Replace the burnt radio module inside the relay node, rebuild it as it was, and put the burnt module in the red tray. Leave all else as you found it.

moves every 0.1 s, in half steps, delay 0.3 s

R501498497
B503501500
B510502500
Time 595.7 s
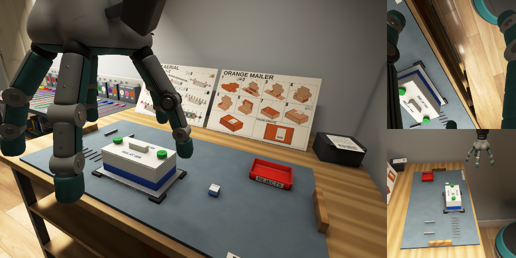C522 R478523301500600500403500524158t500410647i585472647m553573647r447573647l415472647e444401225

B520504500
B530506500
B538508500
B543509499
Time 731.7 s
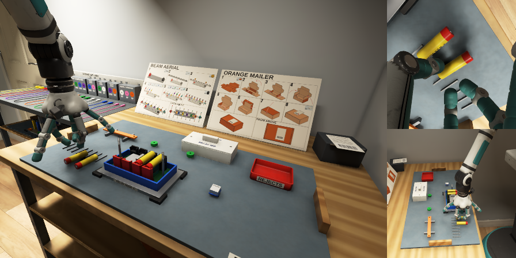C522 R417564374503600500416502555028t500472646i607465634m512515646r488515645l394466635e424426307

R575448478485598493500t500503500i503499497
R575466478483600496500i503499497
R575480478483598500500
R576488475482598505500
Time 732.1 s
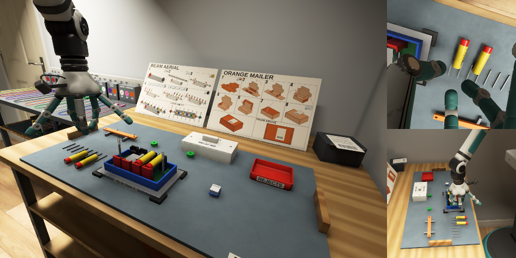C522 R430551370505599489465512593029t500476646i611464631m513517647r487517647l387463629e430420302

R578490475485598506500
R577494473486598508500
R577496473487598511500
R577498473490598514500
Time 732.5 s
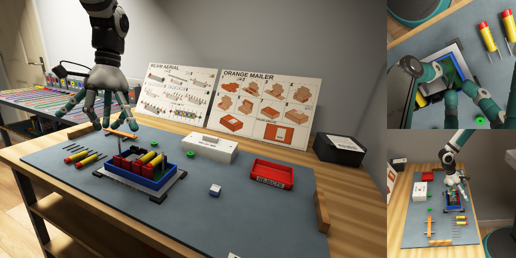C522 R447547365490597477538525589028t500478646i611464631m513517647r487517647l387463629e440420302

R577498471493598515500
R577498471495598515500
R573498472497594516500
R563500474501584515500
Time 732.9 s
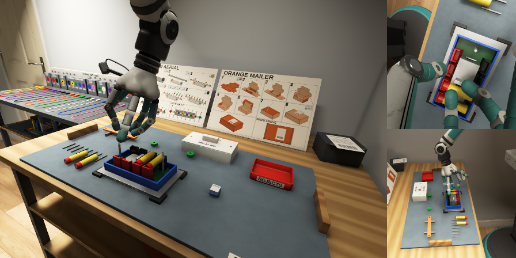C522 R463546360466593485585537537028t500478646i612464630m513517647r487517647l387463629e454420299

R552504478504568509500
R535508485502546506500
R520516490501526504500
R507532495501512502500
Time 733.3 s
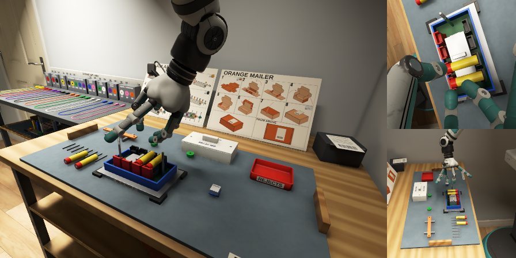C522 R477546355454588513585548476028t500478646i612464630m513517647r487517647l387463629e466418290

R501542497
R499542498
R499536498
R499528498
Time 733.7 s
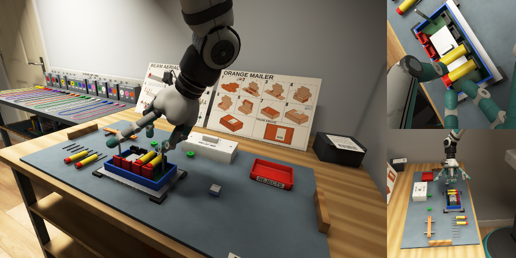C522 R481552354455586522577550462028t500478646i612464630m513517647r487517647l387463629e470418288

R499522498
R499514496
R499506498
R499502498
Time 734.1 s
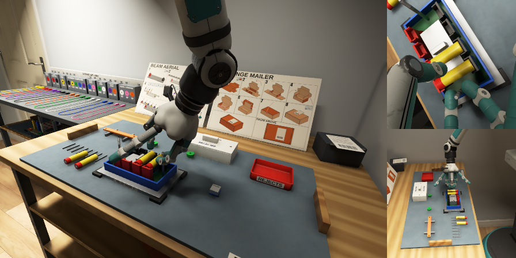C522 R481560354455587522578550462028t500478646i612464630m513517647r487517647l387463629e473423292

hold
hold
hold
hold
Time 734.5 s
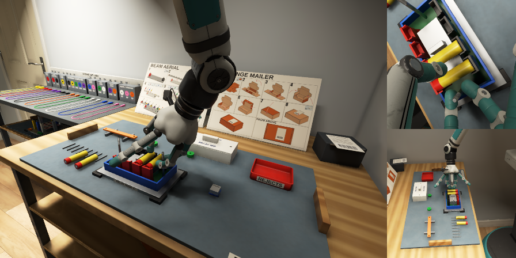C522 R481561354455587522578550462028t500478646i612464630m513517647r487517647l387463629e473424293

R499504498
R499508498
R499512498
R499512498
R499508498
R499506498
R497508499
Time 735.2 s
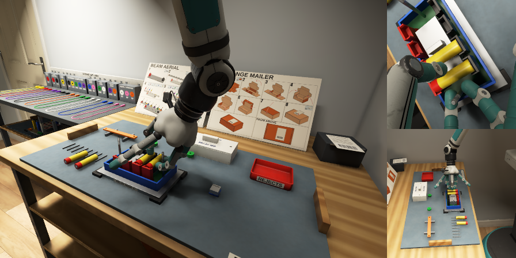C522 R481563354455587522578550462028t500478646i612464630m513517647r487517647l387463629e474426293

R496508501
R496506501
R497502499
hold
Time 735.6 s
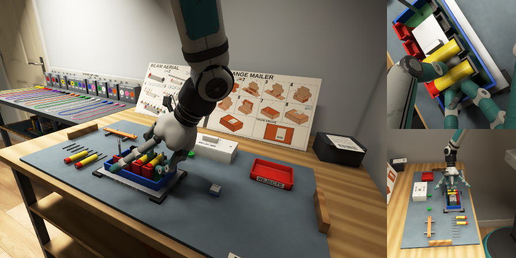C522 R481565354455587522578550462028t500478646i612464630m513517647r487517647l387463629e474427294

R499498498
hold
hold
hold
Rt500501500i501499499m499498500r501499500
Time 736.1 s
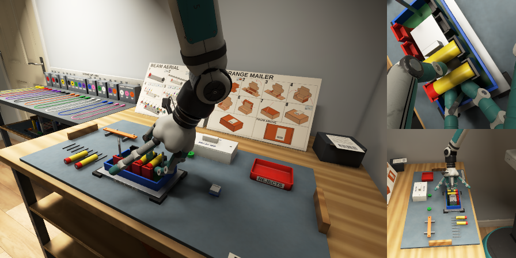C522 R480567354455587522578550462028t500478646i612464630m513517647r487517647l387463629e474428295

Rt500505500m497496500r503496500
R499500496m497496500
Rt500505500i501500499m497496500r503496500
Rt500499500m497495500r503496500
Rt500499500m499499500r503496500
Rt500510495m495493495r504494496
Rt500527483i499500501m487481485r512483486l503501503
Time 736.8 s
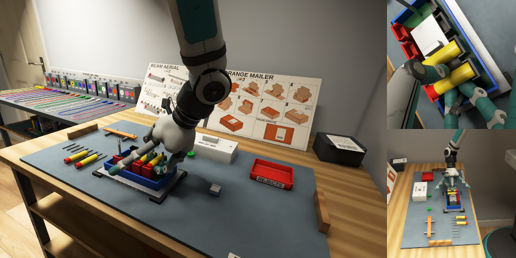C522 R480567354455587522578550462019t500482647i612463630m510514647r489514647l387463629e475428295

Rt500538468i496501503m481472473r519473473l506502505
Rt500540463i493502506m480470469r519470470l506502505
R501496497t500539464i494502505m481470470l506502505
R501494497t500538466i494502505r517470472l506502505
R501490497i495502504m482469471l506502505
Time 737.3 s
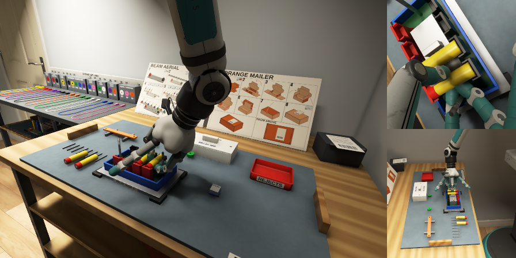C522 R480567354455587522578550462012t500484646i609464632m507512646r494512645l390464632e475428295

R501486497m483469471l506502504
R501484497
R501480497
R501478497i499500501l505501503
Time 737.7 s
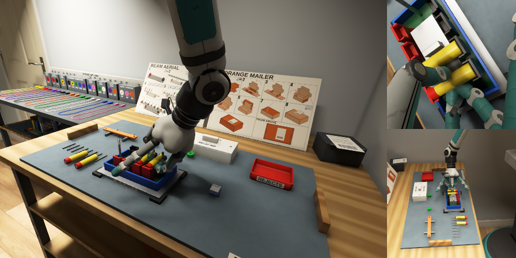C522 R480567354455587521578550462012t500485645i602467638m506512645r494512645l397467638e474428295

R501480497r516469472l506502503
R499484498
R499490498m484468471l504501502
R499492498l504501502
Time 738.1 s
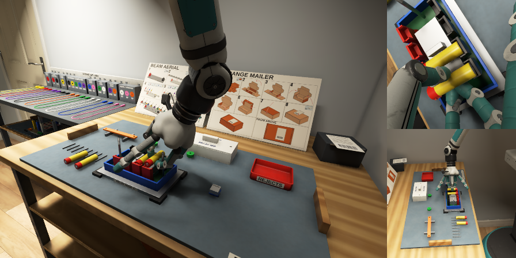C522 R480563354455587522578550462012t500485645i600467640m506512645r494512645l402468641e473425294

hold
Rr515469472
hold
hold
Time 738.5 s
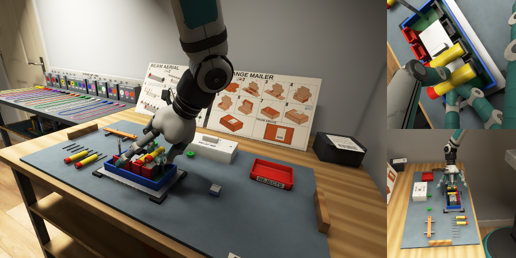C522 R480561354455587522578550462012t500485645i600468640m506511645r494511645l408470644e473424293

Rt500538465m485468471
R499496498t500537468i499500500m487469473r513470474
R499492498t500533474i499501501m489472478r510473479l502501501
R499484498t500528479i497501502m493475483r507476483l503501501
R501472497t500523485i496501502m496479488r504480488
R501460497t500519489i499500501m499483492r500484492
R499450496t500517490i499500500m501485493r499485493l499500500
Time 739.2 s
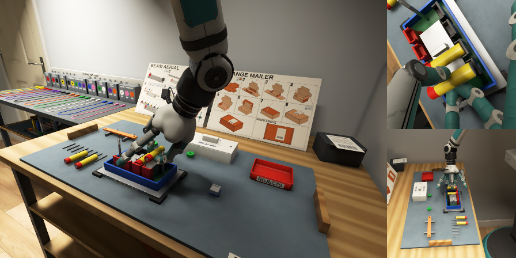C522 R480560354455587522578550462012t500484645i599468641m506511645r494511645l411471645e472424292

R496446500t500516491i499501501m501486494r498487494
R482460505499500498500t500516491i499500500m502487495r498488495
R466480511498500494500t500515492i499500500m503488496r497489496l499500499
R439492519495500491500m503489496r496490496
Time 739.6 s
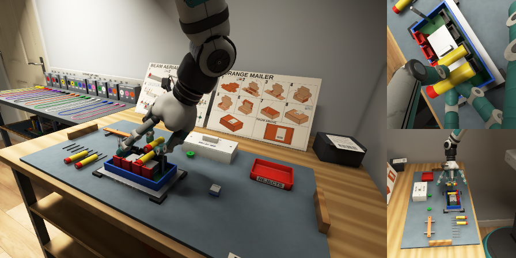C522 R480553354455587522578550462013t500482647i596468642m507511645r493511645l413472646e470419289

R416494527493500488500t500515492i498501501m504489496
R398498535492500484500i497501502r496491497
R386500537491500482500i497501502m504490496
R382508538491500482500t500515492i498501501
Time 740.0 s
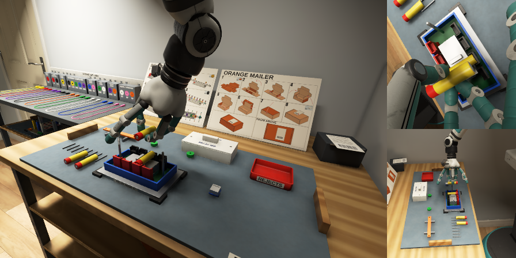C522 R473547357458589520580546461013t500482647i594469643m508510646r492510645l412472645e463415287

R382518538491500482500
R385532540491500482500
R385544540492500484500i499500500m503491497
R385550540492502484500
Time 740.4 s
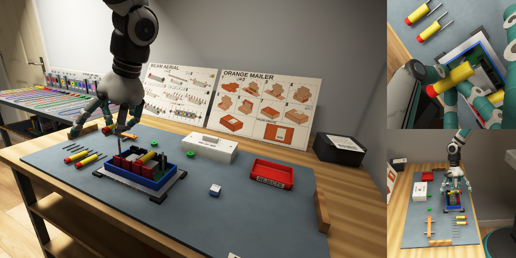C522 R449548365471595513585532458014t500482647i592470645m508510646r491510645l411471645e448413291

R384552538492502484500
R388552536492500484500i499501500r497492497
R396548535492500484500
R414542528493502488500
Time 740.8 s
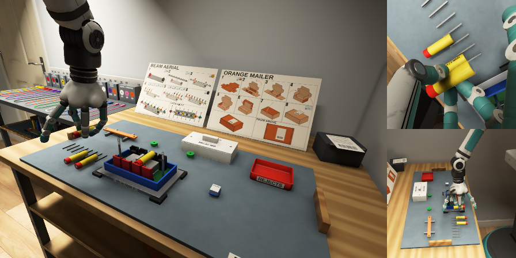C522 R423558374484599506588517456014t500482647i590471645m509510646r491510645l411471645e433420302

R435536520496502491500
R464528512498500494500
R484524504
R496522500
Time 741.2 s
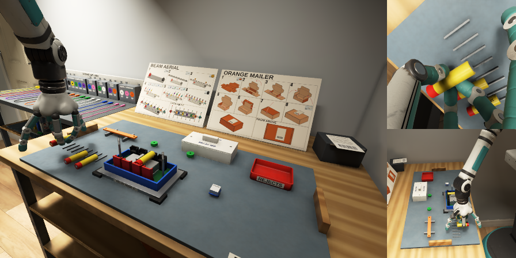C522 R401569382496600499590503455015t500482647i589471645m509510646r491511645l411471645e418433312

R499520498
R501512497
R503508497
hold
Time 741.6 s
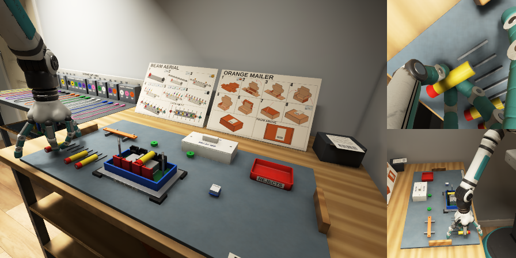C522 R395576384499600498590500455015t500482647i589471645m509510646r491511645l411471645e414440315

hold
hold
Rt500512494m500495498r500495498
R501500497t500504498m501498499r499498499
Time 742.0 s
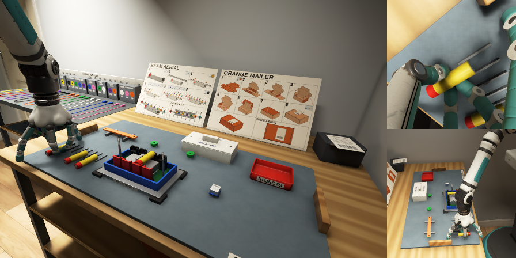C522 R395578384499600498590500456015t500482647i589471645m509510646r491511645l411471645e414442316

Rt500499500m501500500r499500500
Rm501500500r499500500
Rt500499500m501500500r499500500
R499498498t500498500r499500500
R499492498t500496500i502499499m503502499r497502499l498499499
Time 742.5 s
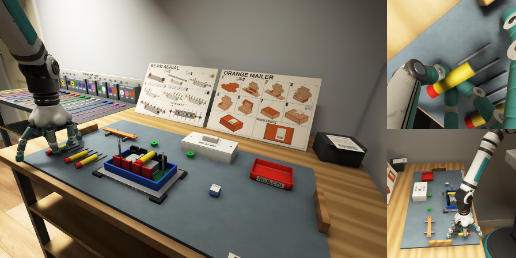C522 R395578384499600498590500456016t500481647i589471645m509512646r491512646l411471645e414442316

R501486497t500494500i509497495m505505500r496505500l491497495
R501472497t500497500i513496493m504505500l487496493
R503460497t500500499i517494489m502504501l483494489
R505456496t500502500i514495490r500502501l486495490
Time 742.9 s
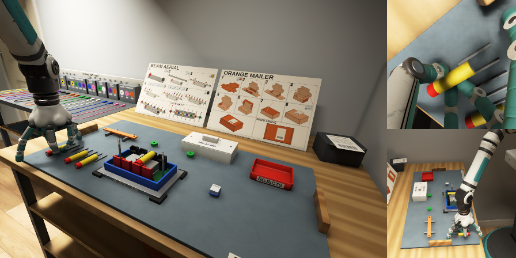C522 R395578384499600498590500455020t500479647i589471645m510513646r490513646l411471645e414441316

R509458496i509497493l491497493
R524462491503500503500i506498495l494498495
R545466483505500507500l496499497
R572462475506500511500
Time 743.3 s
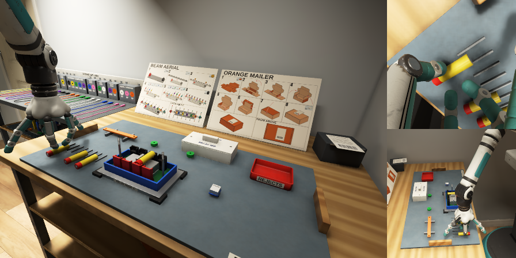C522 R395571383499600498590500455029t500477646i606465634m513518646r486518646l394465635e414437313

R592458467508500514500
R607454461508500516500
R615454459508500516500
R615454459509500518500
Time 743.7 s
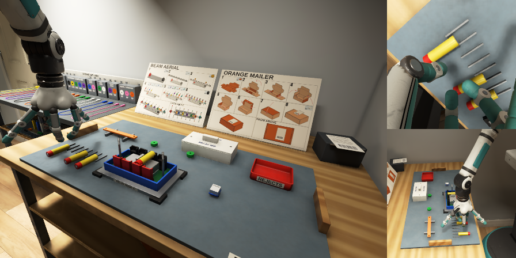C522 R405563380494600501589506456029t500478647i612464630m513518647r487518647l387463629e421428308

R615456459509500518500
R615464459508498516500
R615476459508498516500
R615500459508500516500
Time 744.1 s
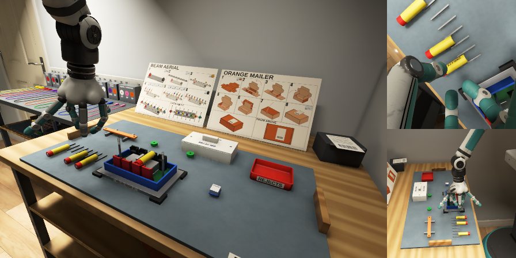C522 R428553372481598509588521456029t500478647i612464630m513518647r487518647l387463629e436416298

R614522461508500516500
R604534463508498516500
R590534468508500514500
R565530475505500509500
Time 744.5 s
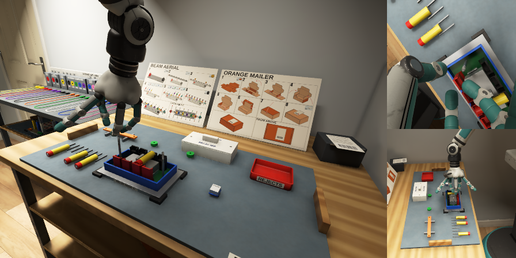C522 R453548364469594515584535458029t500478647i612464630m513518647r487518647l387463629e451413291

R542526482504500505500
R520522490
R507518495
R499512498
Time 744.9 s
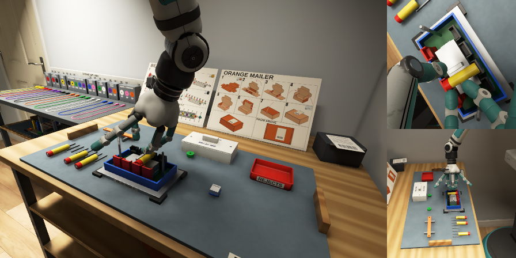C522 R473556357459589520580546461029t500478647i612464630m513518647r487518647l387463629e465419292

R499506498
R499502498
hold
hold
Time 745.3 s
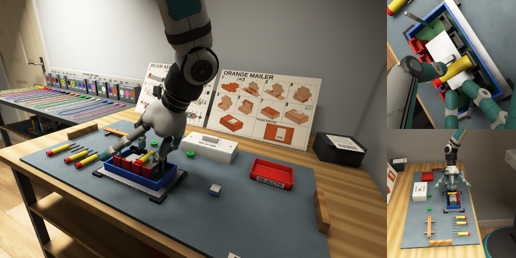C522 R475560356458588521579547461029t500478647i612464630m513518647r487518647l387463629e469422293

hold
hold
hold
R497498499
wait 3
Rt500494500i500500499m494492500r506491500l498499497
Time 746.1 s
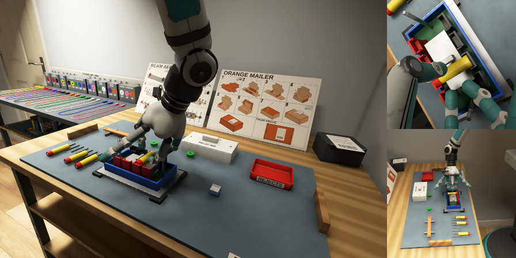C522 R475560356458588521579547461029t500478647i612464630m513518647r487518647l387463629e469422294

hold
Ri500500499l497499496
Rl495498495
hold
Rl496499496
